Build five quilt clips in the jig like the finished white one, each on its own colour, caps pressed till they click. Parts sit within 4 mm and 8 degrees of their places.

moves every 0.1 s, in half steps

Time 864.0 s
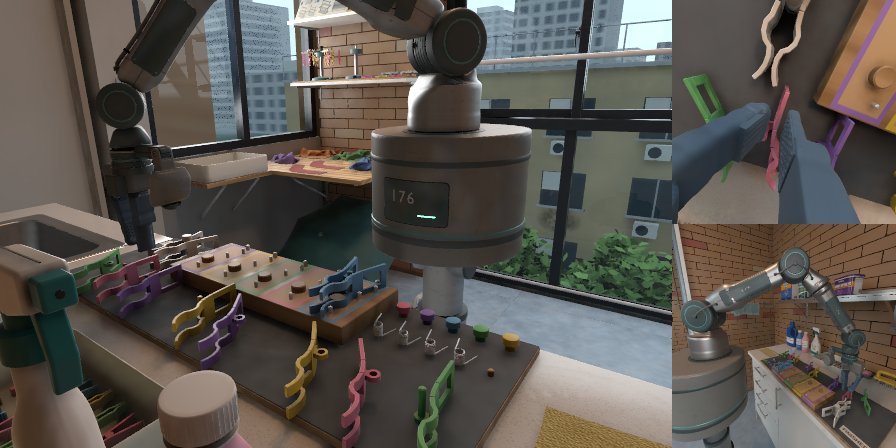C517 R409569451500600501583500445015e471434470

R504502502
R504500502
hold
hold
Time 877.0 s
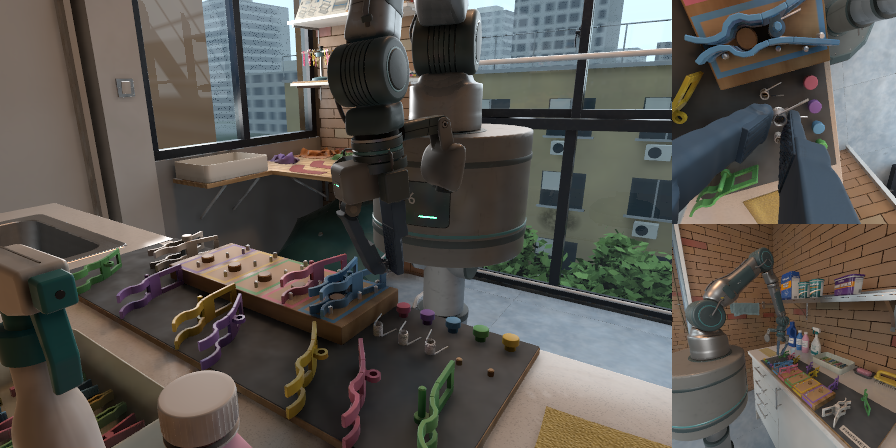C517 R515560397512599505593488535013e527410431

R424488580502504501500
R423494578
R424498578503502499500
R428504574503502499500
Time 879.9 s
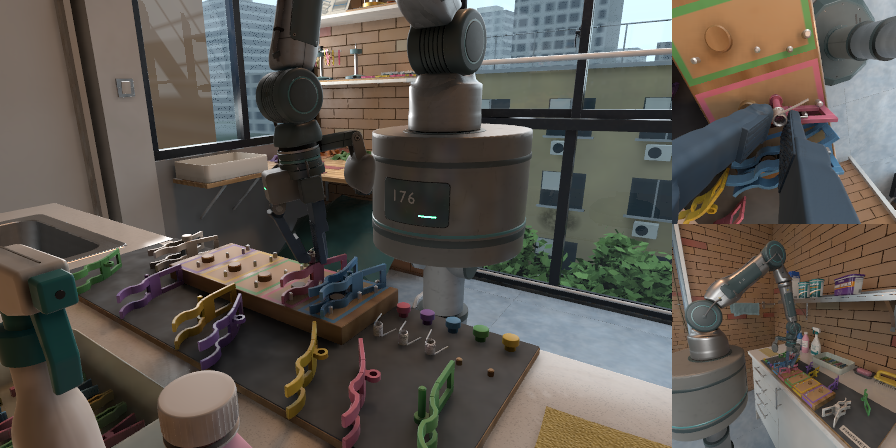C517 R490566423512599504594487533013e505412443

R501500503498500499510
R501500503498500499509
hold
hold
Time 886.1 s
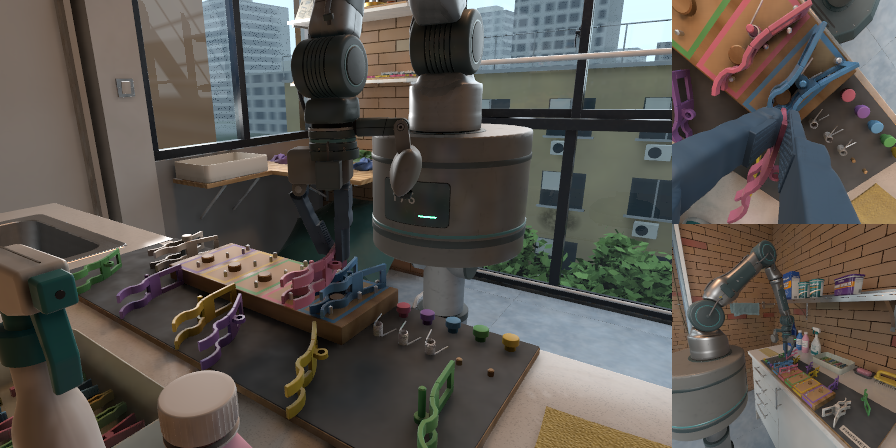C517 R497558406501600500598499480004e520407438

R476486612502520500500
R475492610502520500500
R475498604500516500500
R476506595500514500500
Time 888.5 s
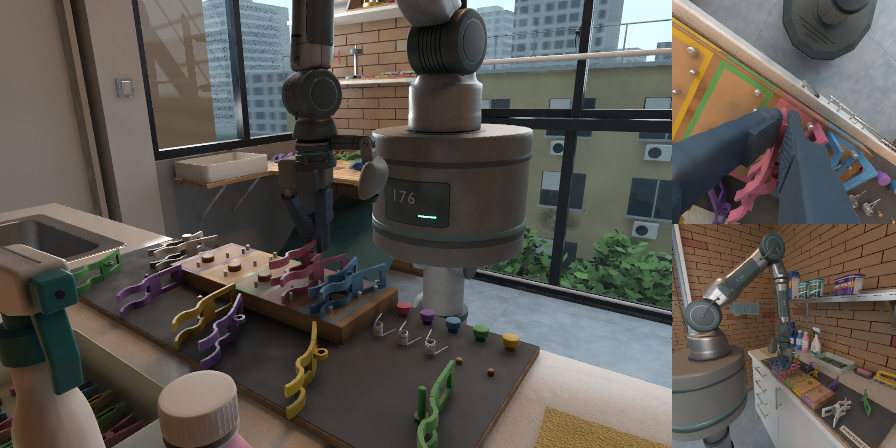C517 R491567437501600499594498465004e504409449

R503524501
R503518501
R503512503
R503506501
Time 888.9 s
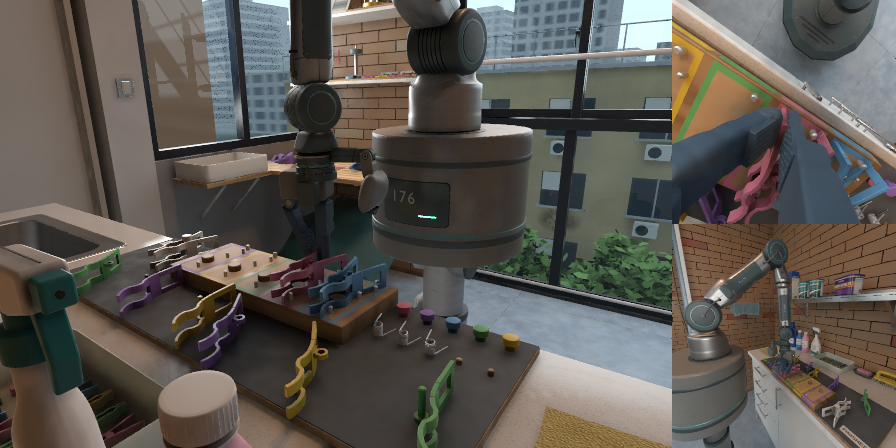C517 R491572437501600500594499465004e501412447

hold
hold
hold
R503500503500500500510
R503500503500500500509
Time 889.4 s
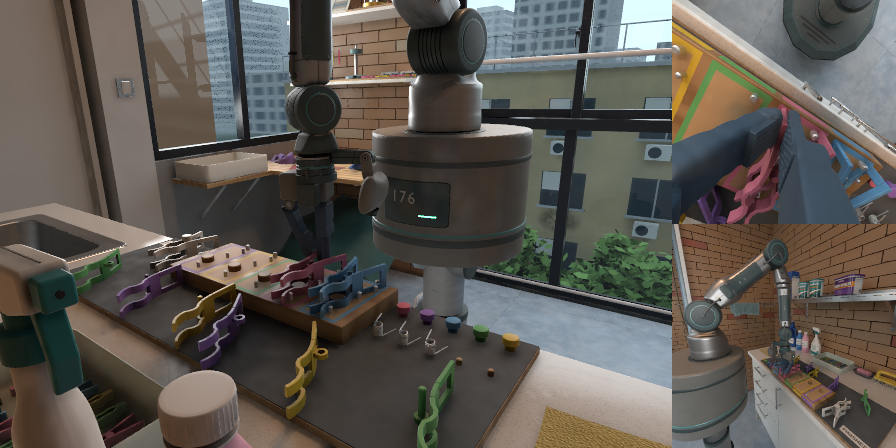C517 R491572437501600500594499465004e501413447

hold
hold
R503498501
hold
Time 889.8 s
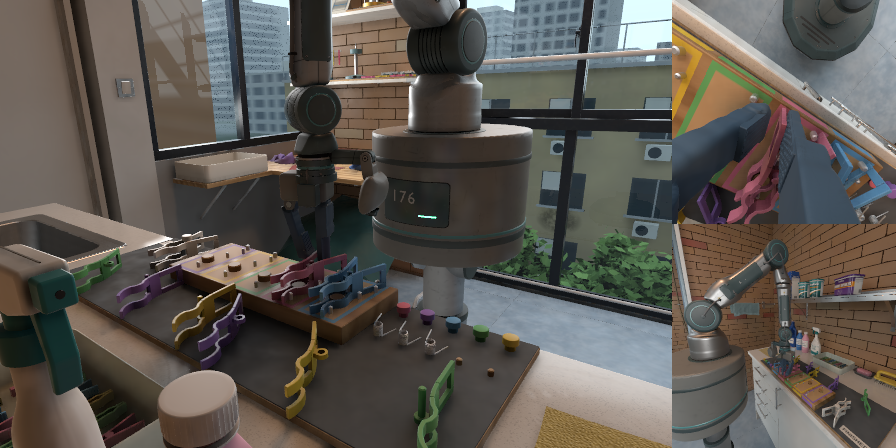C517 R491572437501600500594499465015e501413447

R503492501
R505480502
R505462502
R504442500
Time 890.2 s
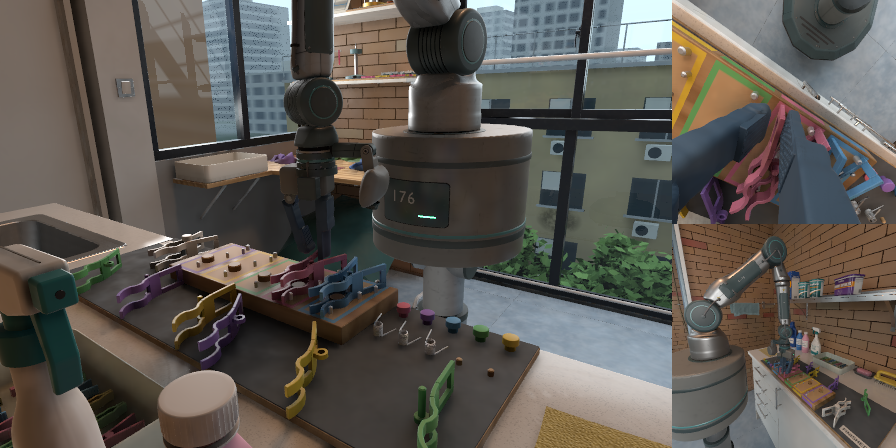C517 R491568437501600499594499465015e503409449

R508440488
R520452467500502500500
R531468440500504500500
R540476414500506500500
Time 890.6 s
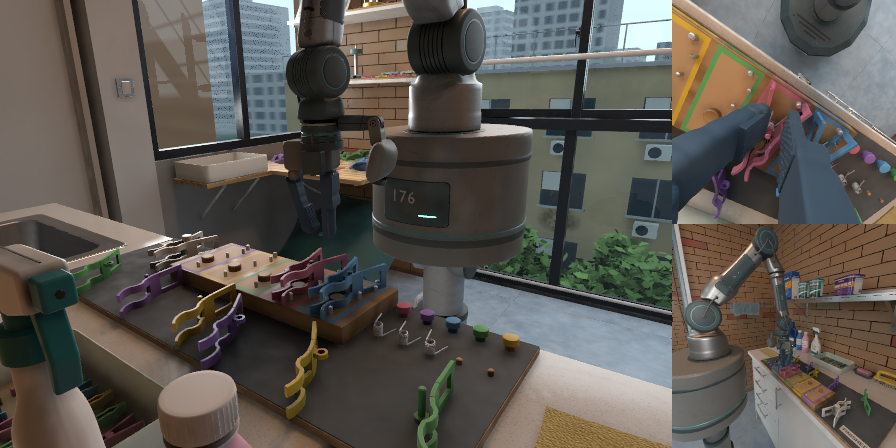C517 R494558430501600499593499464015e513402450

R548484402500508500500
R550490400500508500500
R550494401499508498500
R548498400499508498500
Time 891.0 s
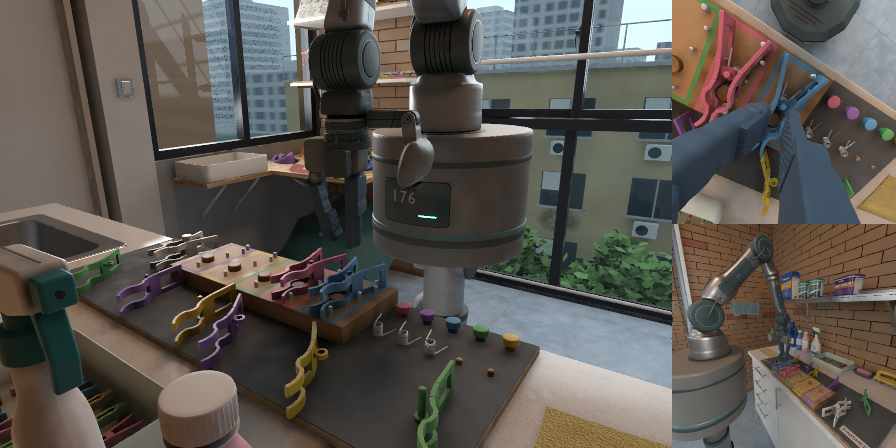C517 R504556409501600500591500458015e523403441

R548502402499508498500
R549504402497508499500
R547506401497510499500
R548510404498510501500
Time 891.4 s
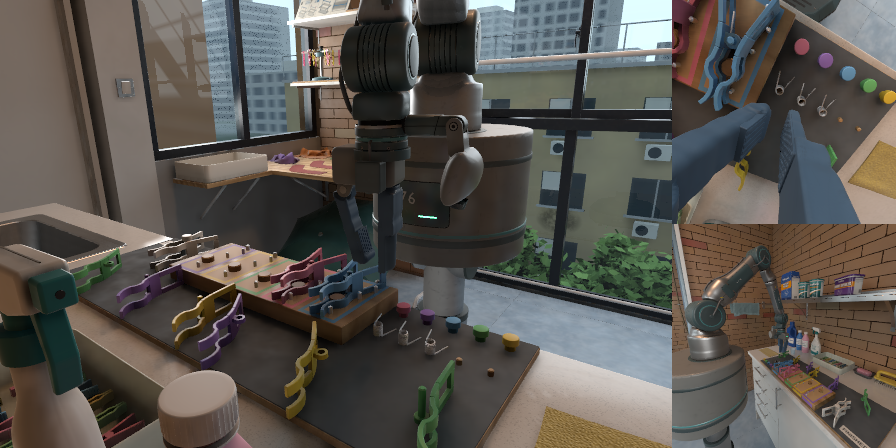C517 R514557387501600500588500452015e531409431

R548514404500508500500
R547518403499508498500
R542524409497508499500
R538532419497506499500
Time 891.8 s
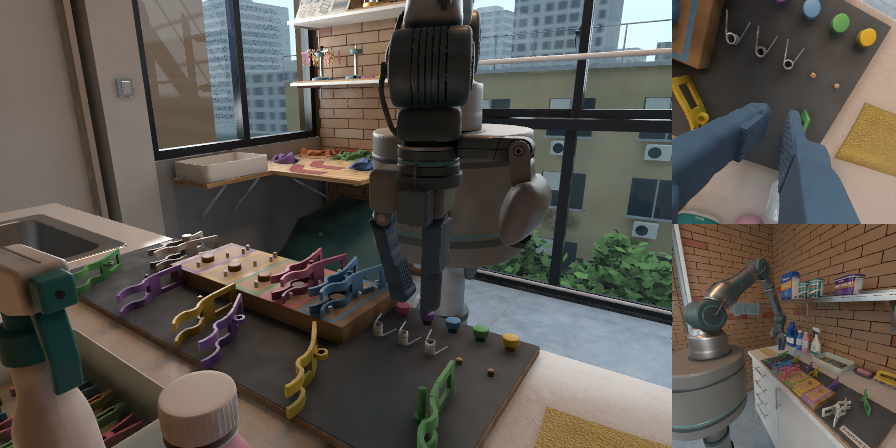C517 R523562366500600501585501447015e538419420

R530534439497504499500
R519530462
R508522483
R502514496
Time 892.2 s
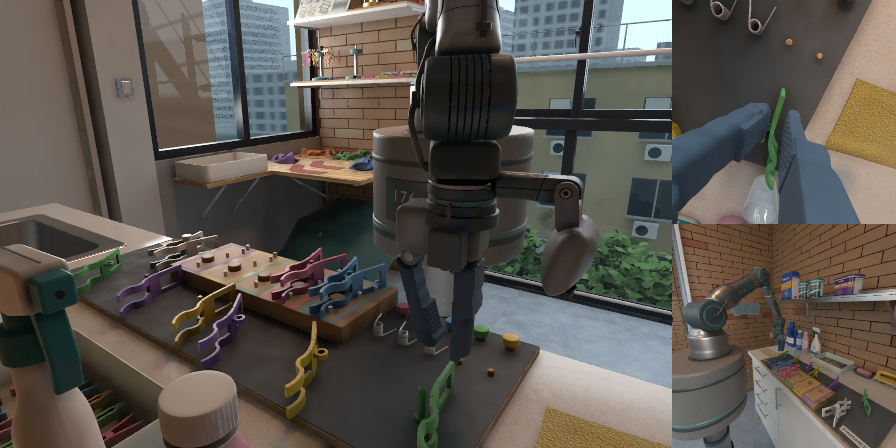C517 R528569356500600501584500445015e541427413

R500506500
R499502503
R499500503
hold
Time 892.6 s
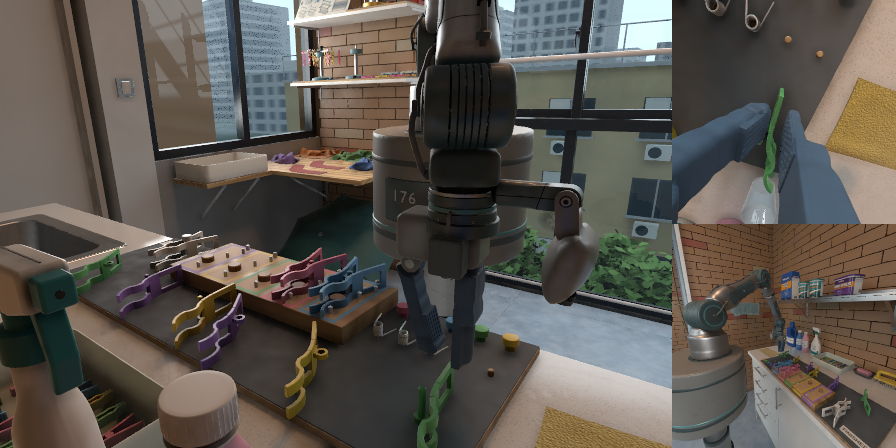C517 R528570356500600500584500445015e540428413

hold
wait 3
R499496506
hold
R498496504
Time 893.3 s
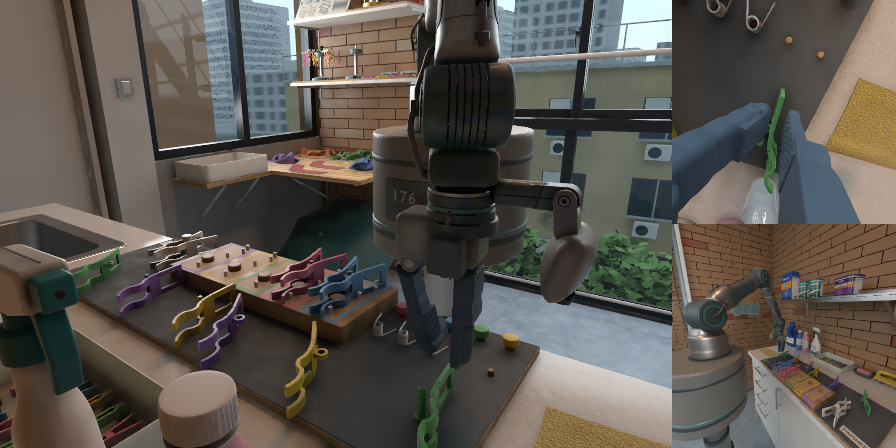C517 R528570356500600500584500445015e540428413

hold
R499498503
R498504504
R495514503501500502500
R494526502
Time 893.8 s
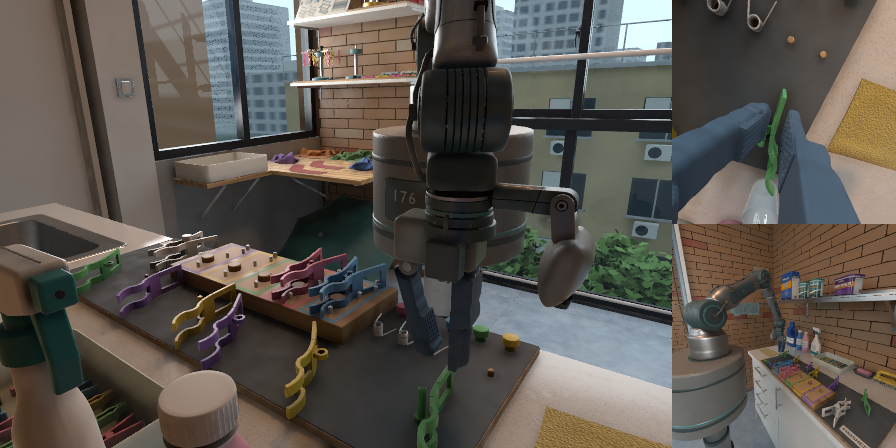C517 R527571357500600500584500445015e540430412

R497534502
R497530502500500500500
R496522505
R498514504
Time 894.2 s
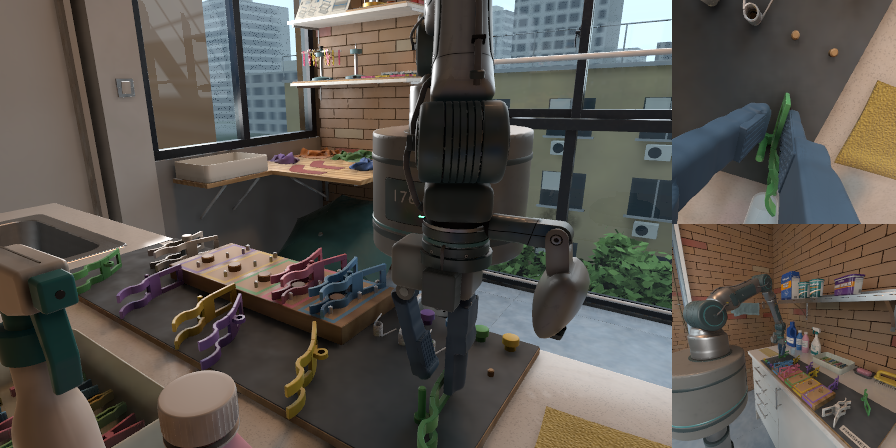C517 R527578356500600501584501445015e539435410

R499508506
R499502503
hold
R499498503500500500485
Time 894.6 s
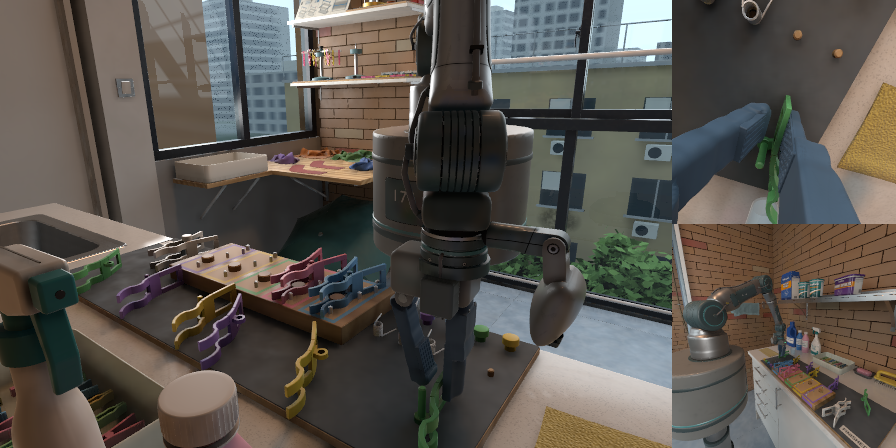C517 R527580357500600501584501445015e539436409

hold
hold
hold
R499494503
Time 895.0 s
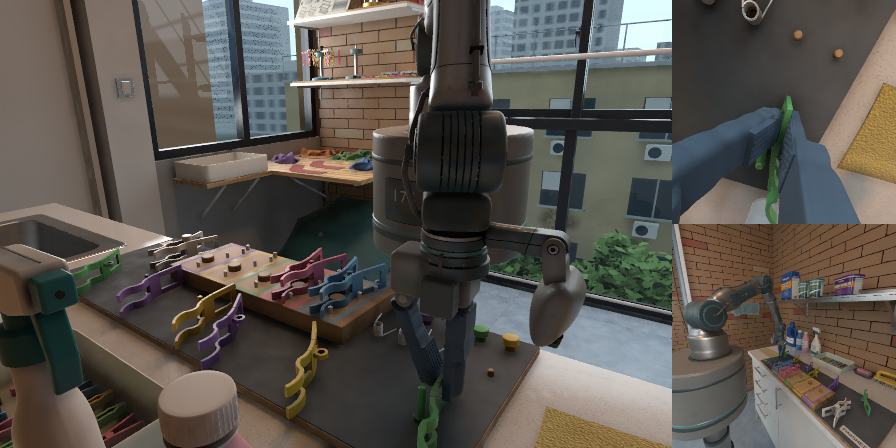C517 R527580357500600501584501445004e539436409

R499484503
R499470506
R489450524500502500500
R477438546500504500500
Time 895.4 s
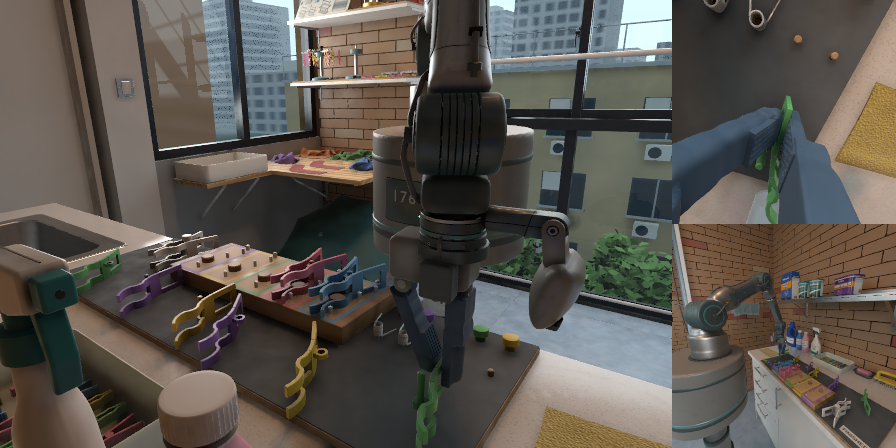C517 R526574358500600501583501445004e539431412

R464438566499508498500
R454448583501512497500
R449460591502514499500
R449468594501514502500
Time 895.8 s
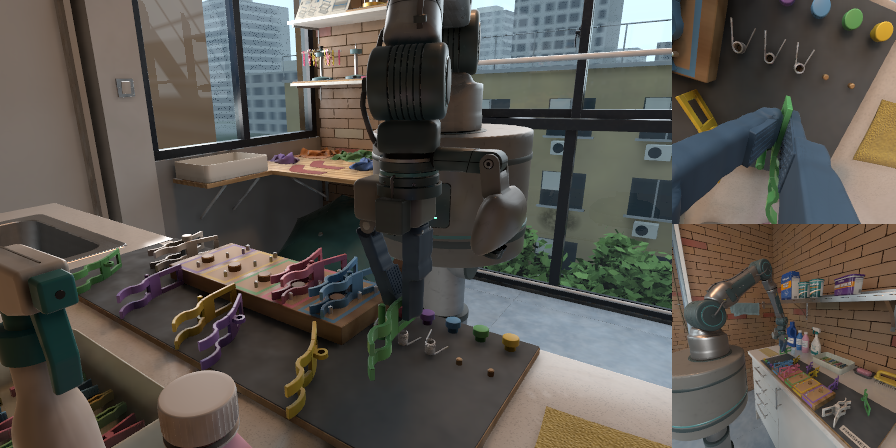C517 R517563374501600500579499439004e533417423

R449474595501514502500
R447476597500514500500
R447480598502514499500
R447484599500514500500
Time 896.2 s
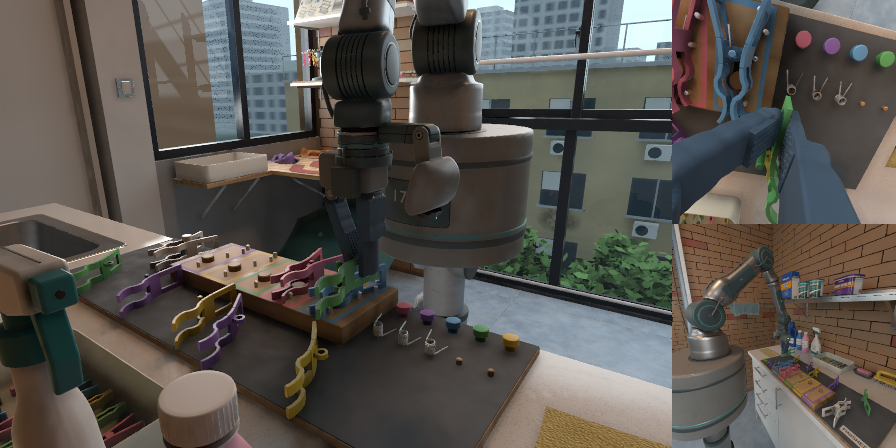C517 R506558394501600500572499431004e525408434

R446488598500514500500
R448492598501514501500
R447496599501514501500
R447498598501512501500
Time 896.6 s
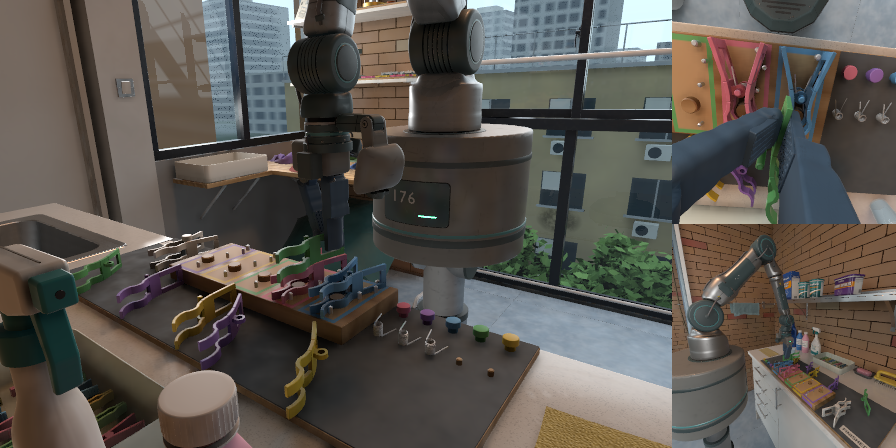C517 R495557415501600499565499424004e517404444

R448504598500512500500
R448512595500512500500
R455522584502510501500
R464532565502506501500
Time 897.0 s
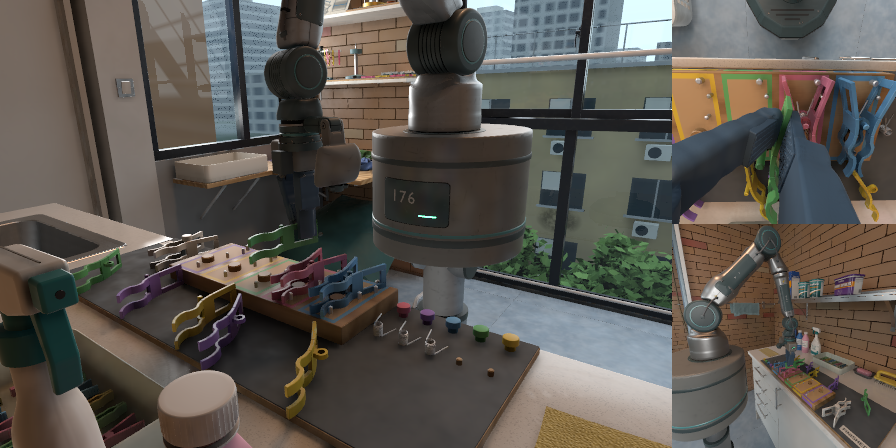C517 R484559434502600498558498419004e506404454

R480536538
R494534515
R500524503502500501500
R503514500
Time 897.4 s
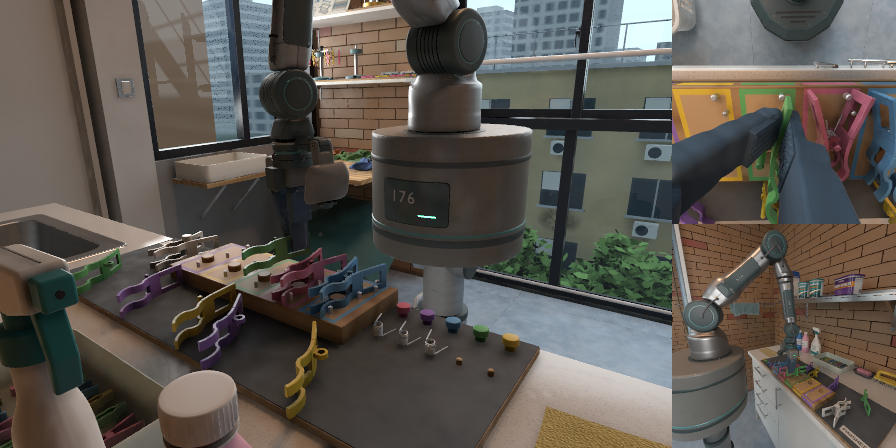C517 R481567439502600499557498418004e499409454

hold
R502500501
hold
hold
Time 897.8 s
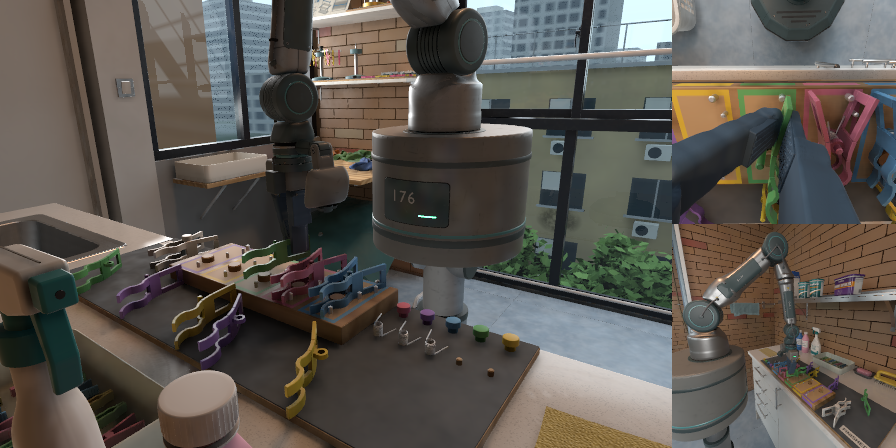C517 R481568439501600499557499418004e499410453

R503498500
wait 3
R504498501
R506498499
hold
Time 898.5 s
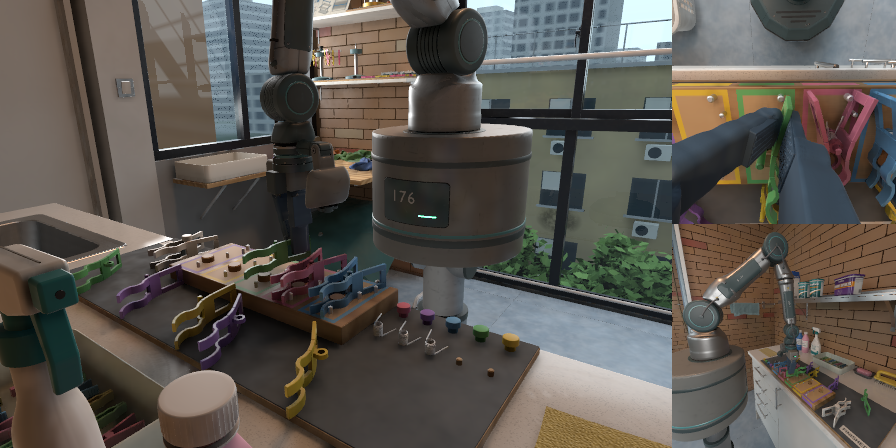C517 R482568439501600499557499418004e499410453

hold
hold
R504508501
R504516501500502500500
R504520501
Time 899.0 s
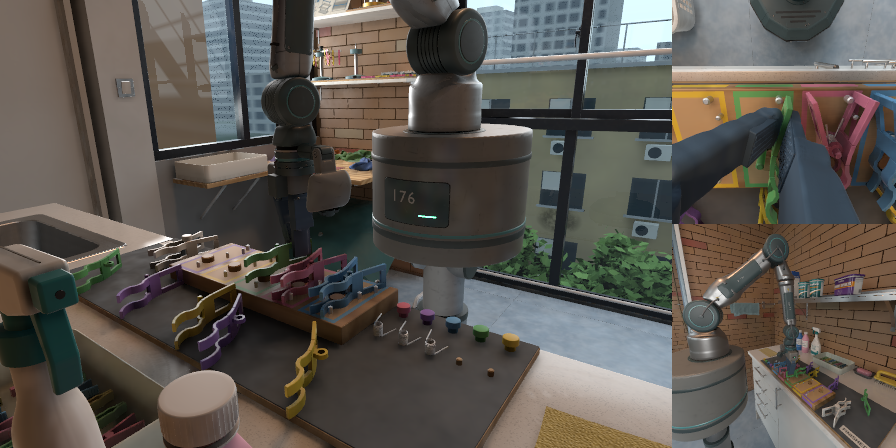C517 R482570439501600499557499418004e498412452

R502514501
R503510502
R503504502
hold
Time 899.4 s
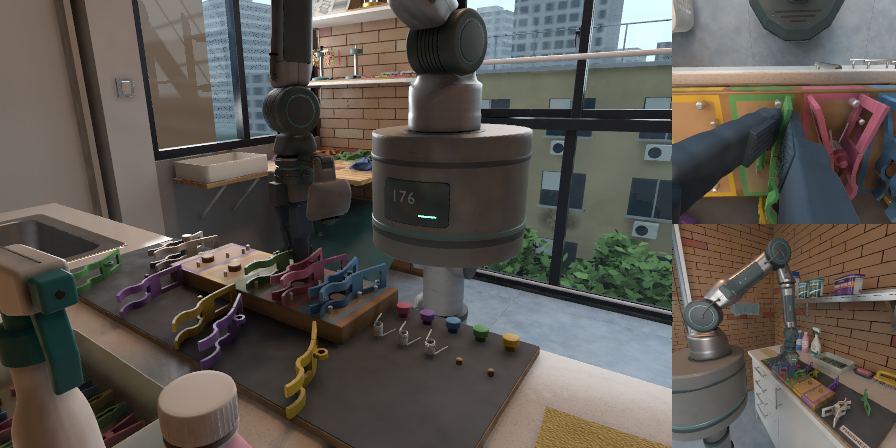C517 R482572439501600499556499417004e496414451

R503500499
hold
hold
R502498501500500500510
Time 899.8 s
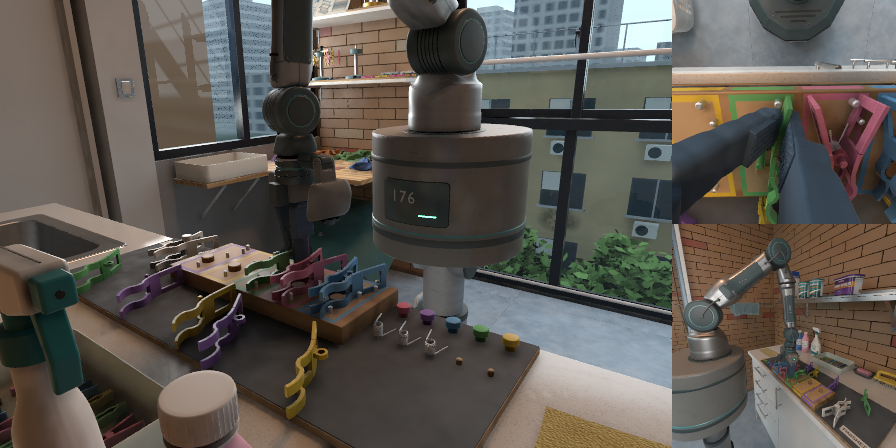C517 R482572439502600500556499417004e496414450

R502498501500500500509
hold
hold
hold
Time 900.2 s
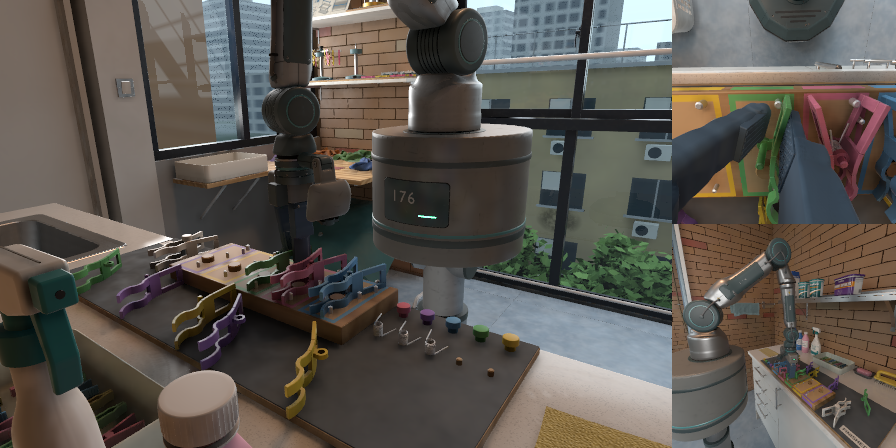C517 R482573439502600500556499417015e496414450

R504486501
R506470499500500500507
R504450498
R505438496
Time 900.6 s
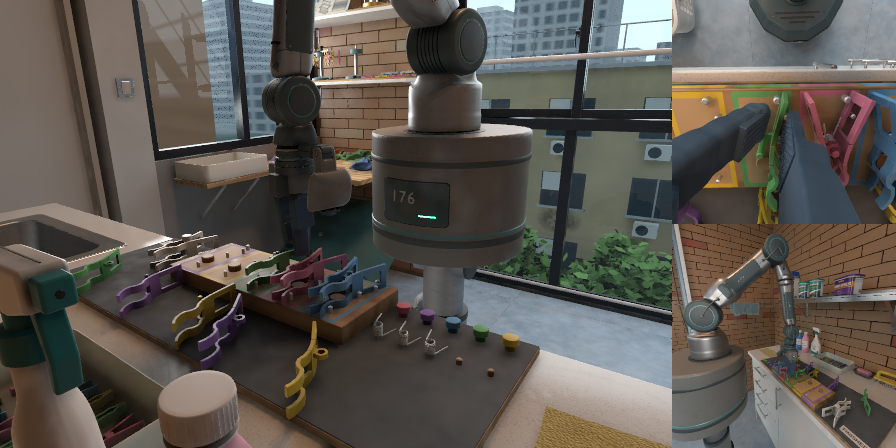C517 R482567439502600500556499417020e500409453

R520444482500494500500
R537460460498484499500
R555476436498466499500
R567486423497450498500
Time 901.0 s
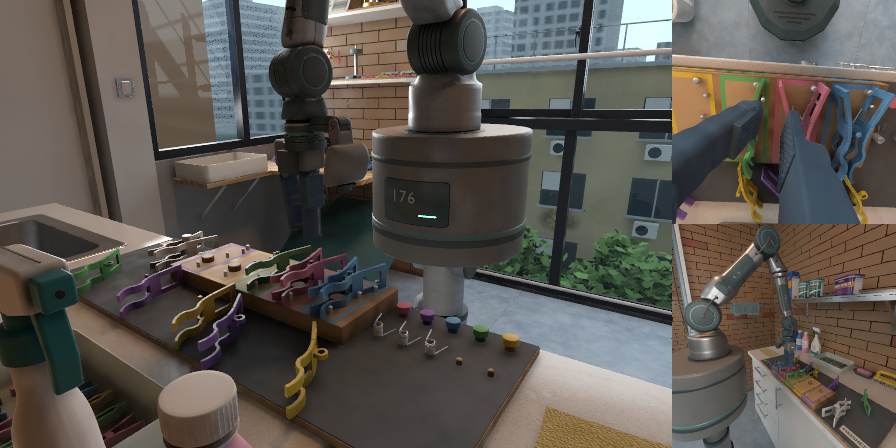C517 R489558431502600499567498425022e510403452

R575492417497442497500
R575496416496440496500
R574502415496438495500
R575506417497438495500
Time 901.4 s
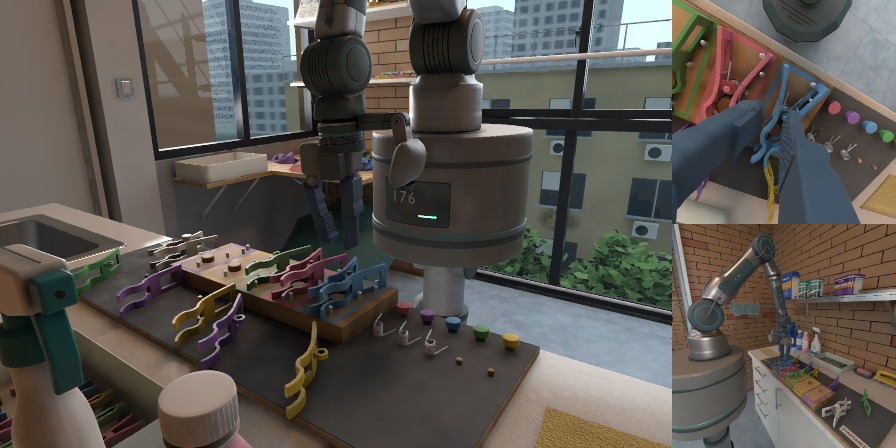C517 R504558413505600499592495461022e520404442

R574510417498440494500
R572514417498440494500
R571520419499440494500
R569526420498440494500
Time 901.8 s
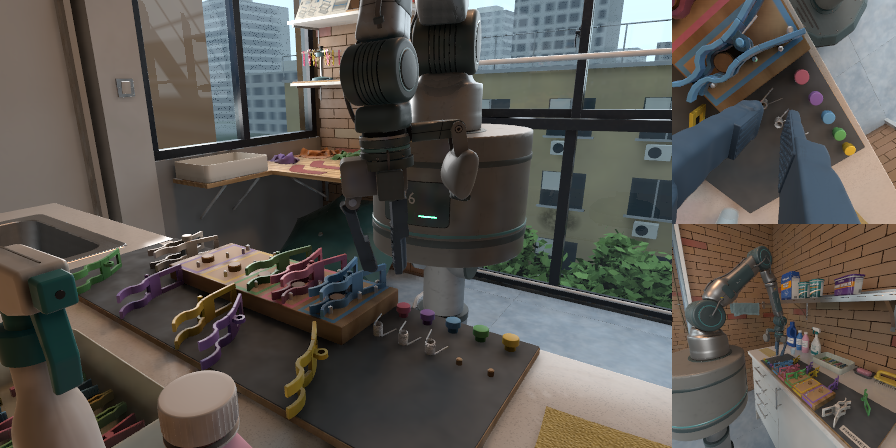C517 R519561395508600502600492504022e530410430

R564534429498448494500
R552540440499458496500
R535538459499474498500
R518532479499488497500
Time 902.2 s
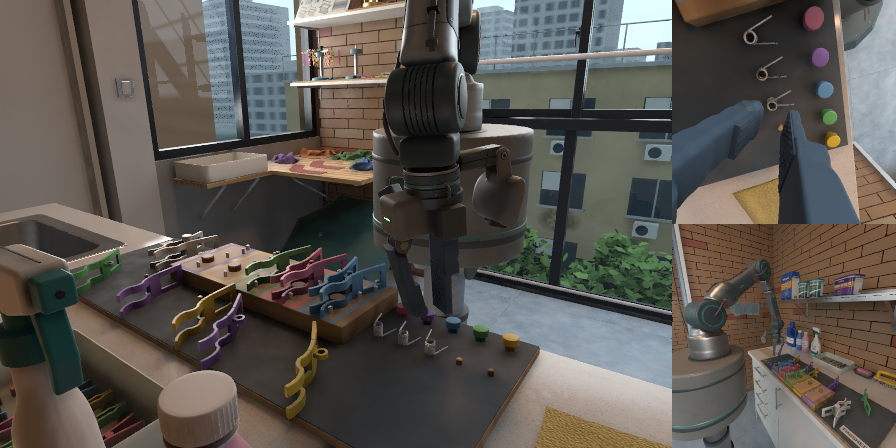C517 R530569381509599505593490535022e536419420

R507522494
R502512501
R500504500498500499500
hold
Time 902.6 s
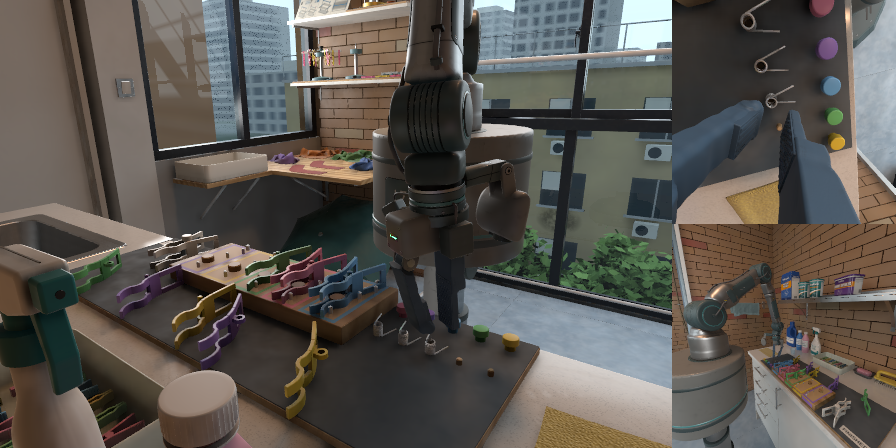C517 R532573380510599505592489536022e536422418

R499500502
hold
hold
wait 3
R496496505
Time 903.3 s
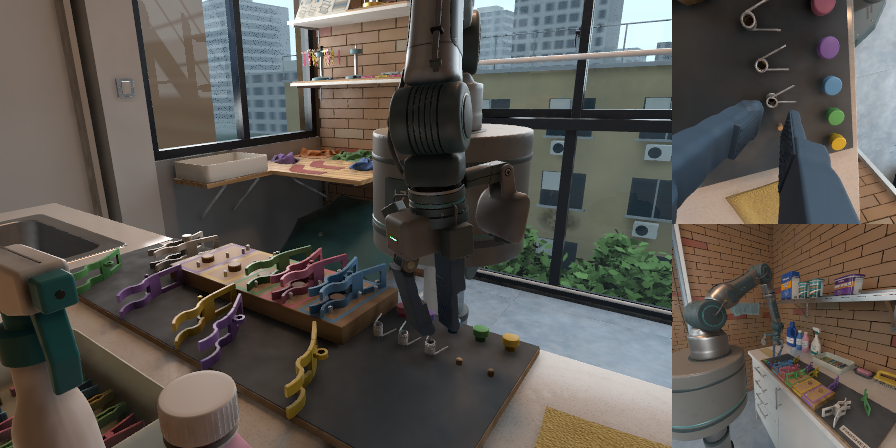C517 R531573380510599504592489536022e536423418

hold
hold
hold
R499510502
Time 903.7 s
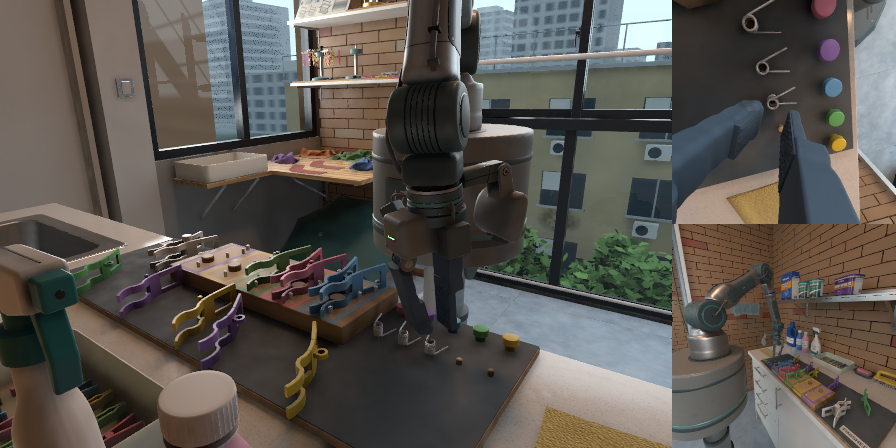C517 R531573380510599504593489536022e536422418

R499522502499498502500
R499532502
R499532502
R497526503
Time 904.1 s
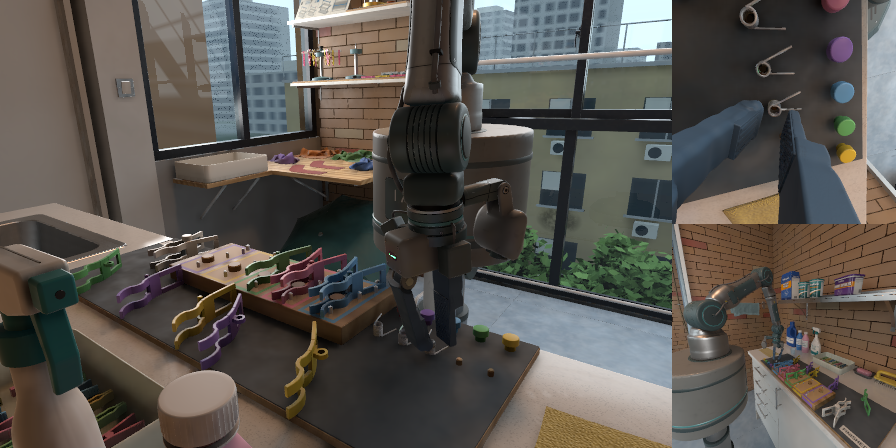C517 R531579380510599504592489537022e535427415

R497516503
R497508503
hold
R499500502
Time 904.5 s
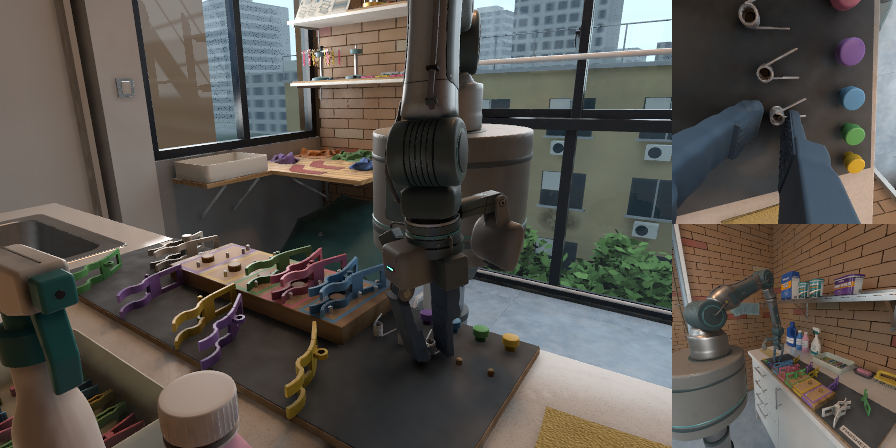C517 R530582380510599504592489537022e535430413

R499498502500500500487
R499498502
hold
hold
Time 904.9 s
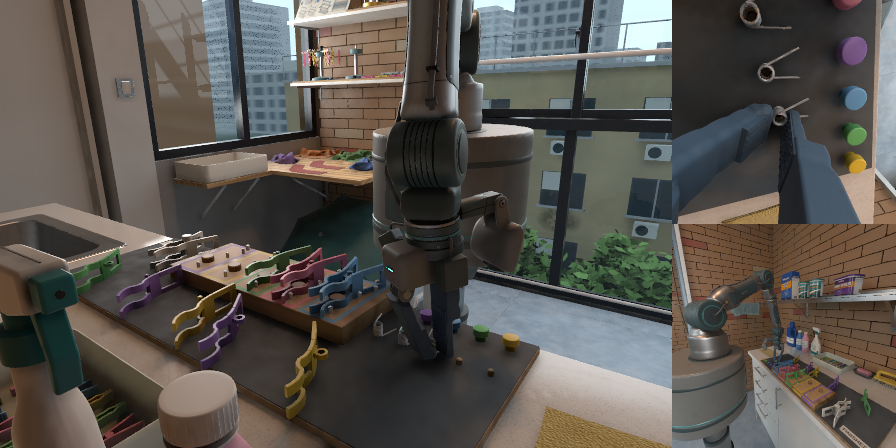C517 R530582380510599504592489537013e535430413

hold
hold
R501496503500500500496
R501486503
R500470504
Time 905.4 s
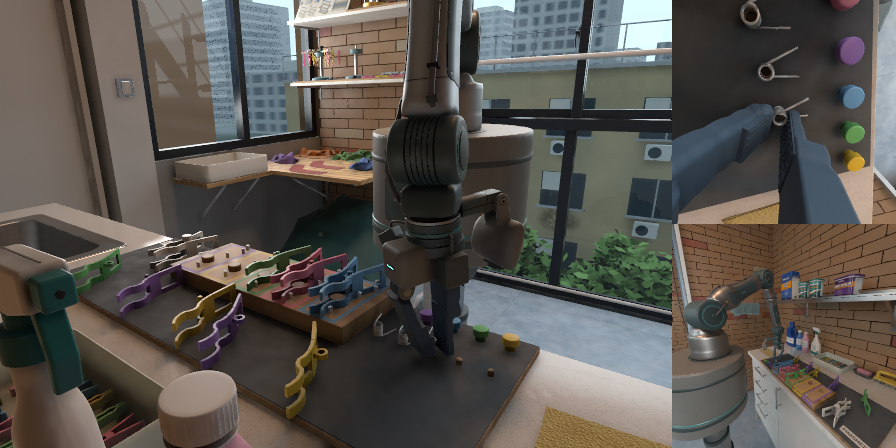C517 R530581380509599505592490537013e535429414

R497450507
R490436513
R471434529
R450440549
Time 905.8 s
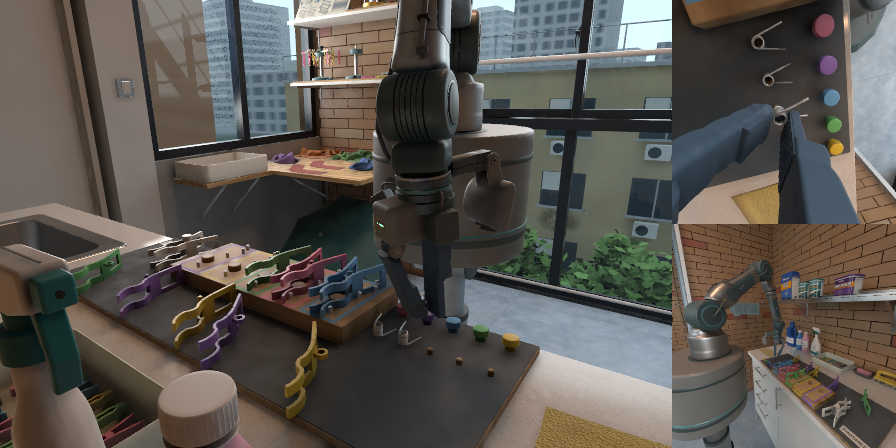C517 R526568384510599504592490537013e534419420

R435452564501502498500
R429462573
R427472574503502499500
R425476576502502501500
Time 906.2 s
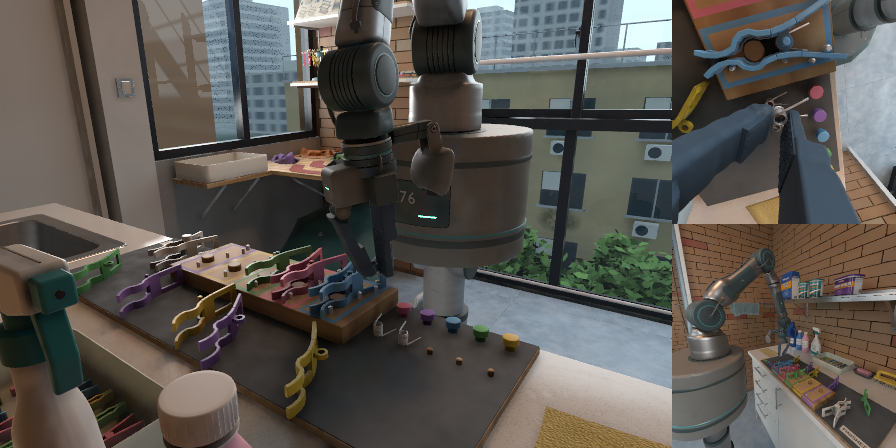C517 R511561399511599504593488536013e525411431

R425482576502502501500
R425486578502502501500
R424490576503502499500
R424494576503502499500
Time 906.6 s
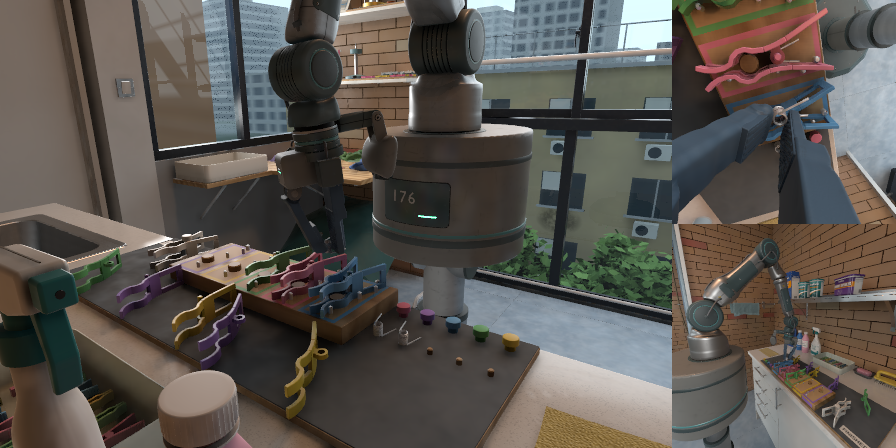C517 R495558414513599504593487534013e514407442

R424498576502502501500
R425502577502502501500
R430506570
R438512559
